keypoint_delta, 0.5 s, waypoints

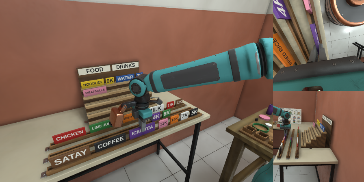R 18 425 521, 1 100 0, 45 -1 -89, 7. Base. Camera 463, -1 40 92, 100 2 0

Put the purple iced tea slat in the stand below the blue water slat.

R482444573503500495497501507 B500500500
